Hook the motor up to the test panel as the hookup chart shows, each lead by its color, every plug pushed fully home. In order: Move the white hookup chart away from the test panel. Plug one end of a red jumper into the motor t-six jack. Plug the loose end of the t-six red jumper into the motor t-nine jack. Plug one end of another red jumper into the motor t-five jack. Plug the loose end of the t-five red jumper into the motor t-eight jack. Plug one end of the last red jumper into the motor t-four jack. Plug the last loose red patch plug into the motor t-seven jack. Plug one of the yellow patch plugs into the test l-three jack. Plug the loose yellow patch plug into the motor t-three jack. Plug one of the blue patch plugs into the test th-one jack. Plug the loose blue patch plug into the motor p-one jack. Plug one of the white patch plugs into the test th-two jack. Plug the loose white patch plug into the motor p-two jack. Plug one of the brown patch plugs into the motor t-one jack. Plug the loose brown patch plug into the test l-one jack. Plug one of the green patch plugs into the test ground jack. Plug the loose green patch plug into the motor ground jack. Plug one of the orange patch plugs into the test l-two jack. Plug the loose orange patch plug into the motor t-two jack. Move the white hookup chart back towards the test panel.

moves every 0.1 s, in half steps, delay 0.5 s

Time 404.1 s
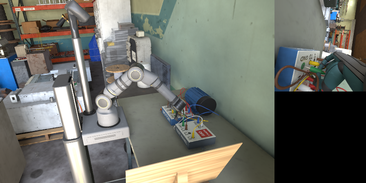C524 R560670538552567554431495572002t514528590i517546592m506538552e497587500

R495508490
R495506488t502513494i501487493m500500501
Rt503515492i502485490
Rt504517491i503483489
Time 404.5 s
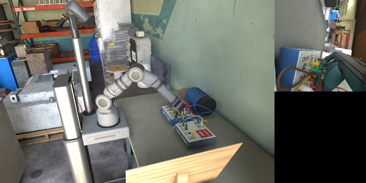C524 R560672538552567554431495572002t514528590i517546592m506538552e497588500

Rt504519489i503482487
Rt504521487i504480485
Rt504523485i505479483
hold
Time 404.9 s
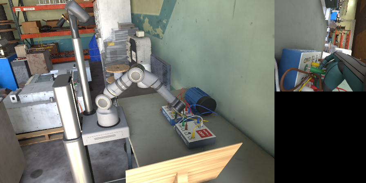C524 R559672536552567554431495572002t513528590i517547592m506538552e497588500

Rt505523485
hold
R502506498
R502510498e504508492
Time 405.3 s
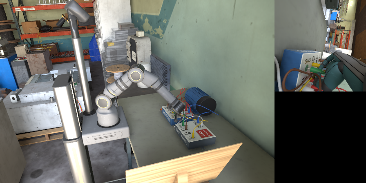C524 R559672536552567554431495572002t513528590i516546592m506538553e497588500

R502516498
R502524496
R502526498
R502530496
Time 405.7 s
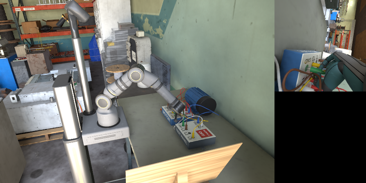C524 R559672536552567554431495572001t513528590i516546592m506538553e497588500

R502532498
R502534496
R502530498
hold
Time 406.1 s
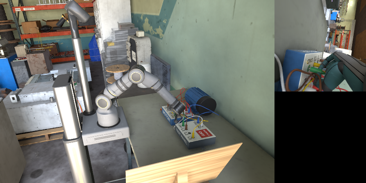C524 R559674536552567554431495572001t513528590i515547592m506538553e498589499

R502524498
R502514500
R500506500
R500504502
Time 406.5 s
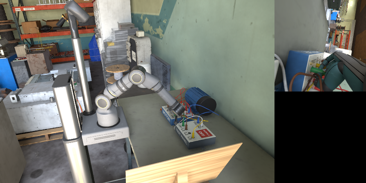C524 R559677536552566554431495572001t511529589i515547592m506538553e499591498

hold
hold
hold
R500504500t507522487
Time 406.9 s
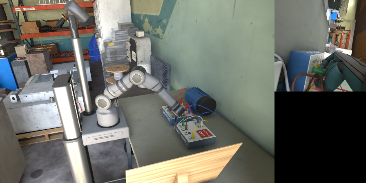C524 R559677536552567554431495572001t510529589i515547592m506538553e499591498

R500502500t505515493i503486489m500499502
R500500500t504500499i500502497m500498506
Rt503489502i498515499m500500507
Rt503485502i498517500m500500508
Rt502485501i498516500m500499504
R498496496t500493500i499506500m499499505
R494492492m499500504
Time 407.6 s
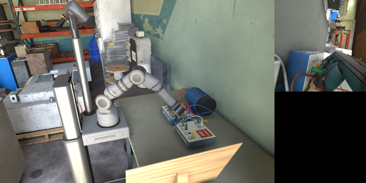C524 R559676536552567554431495572001t511529589i516548592m506537555e499590498

R485476483t499501500
R477458475m500501502
R472436474500502500500m500501500
R471416482500508500500m500500499
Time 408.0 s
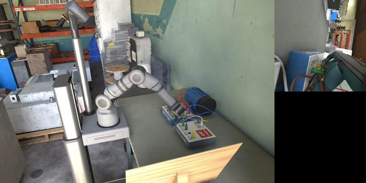C524 R559677535552567554431495572024t514514591i513565591m506536561e499590498

R478396503500518500500
R484384529498530500500
R494384568498540500500
R502396602498546500500
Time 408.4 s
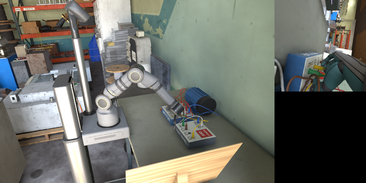C524 R556672533552567553431495573023t513515591i513564591m505537564e495586498

R510422636498548502500
R515448659498548502500
R516472675498544502500
R516488681498540502500
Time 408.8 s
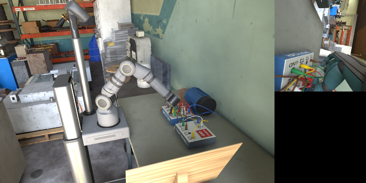C524 R554656535558567546441496581023t513515591i513564591m505537563e482575502

R516506679496536502500
R516524673496532502500
R515554655496528504500
R514584637498524504500
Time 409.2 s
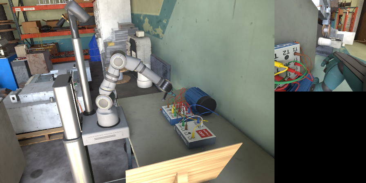C524 R556646556567568529463497593023t513515591i513564591m505537563e472569509

R510618614496520506500
R507644592496516506500
R506654574496512506500
R505650558496508504500
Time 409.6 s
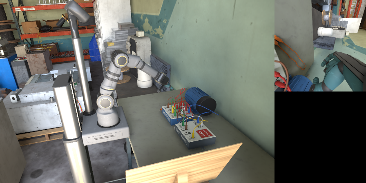C524 R559648582570570516480498598023t513515591i513564591m505537563e476571517

R506634540
R505616524
R505598510498502498500
R502582504
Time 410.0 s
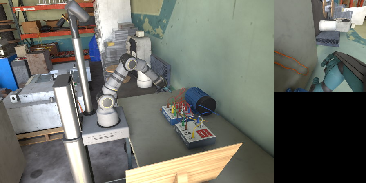C524 R560667598568573508489499599023t513515591i513564591m505537563e487581528

R500564500
R500546498
R500526498
R502512498
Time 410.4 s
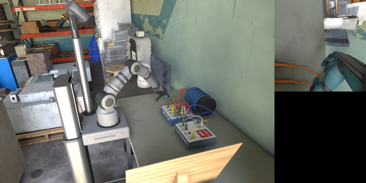C524 R561685603567574506491500600023t513515591i513564591m505537563e492592540

hold
hold
hold
Rt501504500i500495500
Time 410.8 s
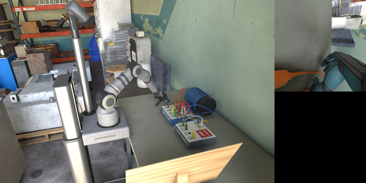C524 R561694603568573505492500600023t513515591i513564591m505537563e493598544

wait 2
Ri501495500
Rt501503500
Ri501495500
Rt501503500i501495500
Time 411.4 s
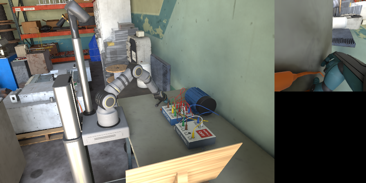C524 R561694603568573505492500600019t513517590i514561591m505537563e493598544

Rt501503500
Rt501503500i501495500
Rt501503500
Ri500496500
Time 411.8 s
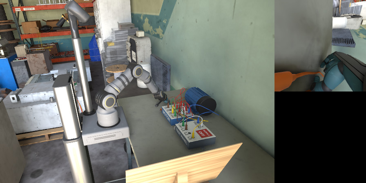C524 R561694603568573506492500600015t513520590i514558591m505536563e493598544

Rt500503500i500496500
Rt500503500i500496500
Rt501503500i501496500
Rt501503500i501495500
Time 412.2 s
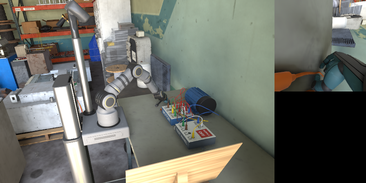C524 R561694603568573506492500600009t514523590i515554591m505536563e493598544

Rt501503500
Ri500495500
Rt500503500i500496500
Rt500503500i500496500
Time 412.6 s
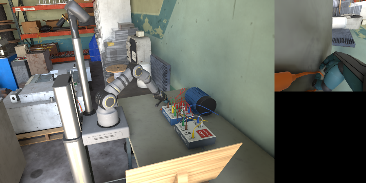C524 R561694603568573506492500600005t514526590i515551591m505536563e493598544

Rt500504500i500496500
Rt500504500i500495500
Rt500504500
Rt500504500i501495499
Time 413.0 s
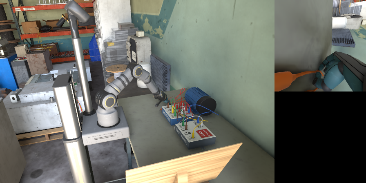C524 R561694603568573506492500600000t514529590i515547591m505536563e493598544

Rt500504500i501495499
Rt500504500
Rt500500499i501495498
Rt500503498i500497498m500500499
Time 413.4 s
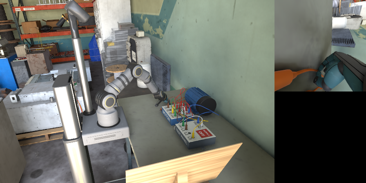C524 R561693604568573506492500600000t514532591i516545592m505536563e493598544

Rt501506496i501493496m500500498
Rt502510494i502491494m500500497
Rt502510494i502490494
Rm500500497
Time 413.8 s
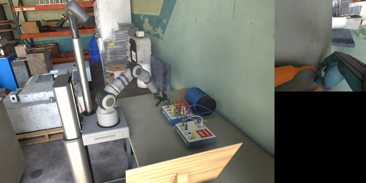C524 R561693604568573506492500600000t514534591i516545593m505536563e493598544

hold
Rm500500497
hold
Rm500500497
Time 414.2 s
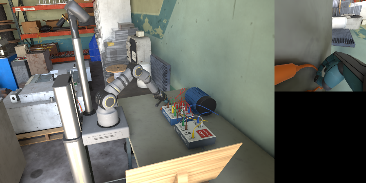C524 R561694604568573506492500600000t514534590i516544592m505536560e493598544

hold
Rm500500498
R500502496m500500498
R500492496
R498470496m500501498
R496438498
R492400500t501507496i501493496
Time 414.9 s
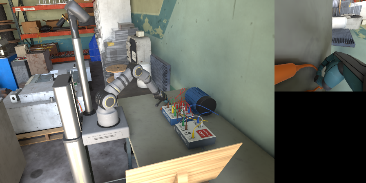C524 R561693604568573506492500600000t515534590i516544592m505536555e493598544

R486368503t501505497i501495497
R482344505500504500500
R478328507500510500500
R472326510500522500500t501506497i501494497
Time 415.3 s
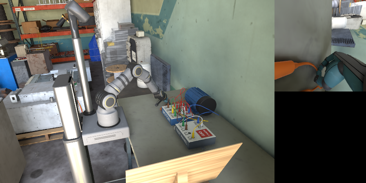C524 R561690603568573505492500600000t515534591i516544592m505537553e492595543

R463332514500534500500t501507496i501493496
R451362519500544502500t501508496
R447402521500548502500t500509495i500492494
R447436521502548500500t499510494i498491494e387490560
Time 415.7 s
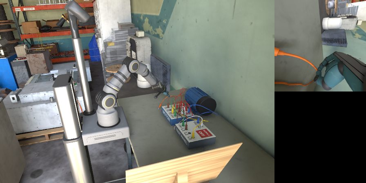C524 R558670604568573504493500600000t515534591i517544592m505537553e486583535

R449460521502548498500e401504560
R449492523502558498500t501510494e410526573
R449528525500570498500e415552593
R455566525500582498500e432582612
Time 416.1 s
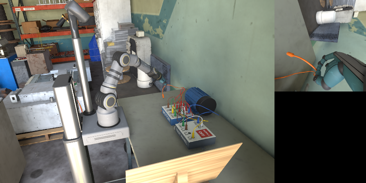C524 R552648606567574491512501599000t516534591i519544592m505537553e470574536

R465596522500586496500e454606617
R473624518500580496500
R479644513500570496500
R480656509500552498500t500506496i500494496
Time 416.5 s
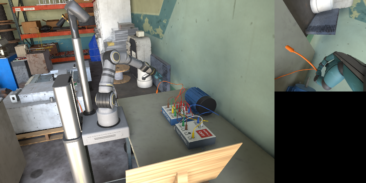C524 R544646609561574473539501592000t515534591i517544592m505537553e456576546

R480658505500534500500t501507496i500494496
R484644503500518500500t501507496i500493495
R488624501t502507496i501493495
R494592500t502508496i501492495
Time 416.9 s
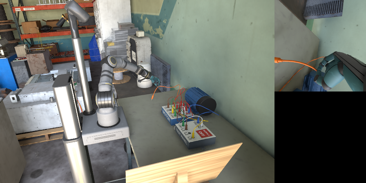C524 R539659611548574452571500571000t515534591i517544592m505537553e451588559

R498562498t502509495
R500536498
R500518498
Rt503508496i502492495
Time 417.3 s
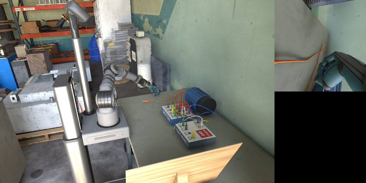C524 R536684612538573443583500556000t514536590i517542591m505537553e452609571

Rt502502498i501498498m500501498
Rt502500499i501499499m501500500
Ri501500499m500500502
Rt501500499m500499504
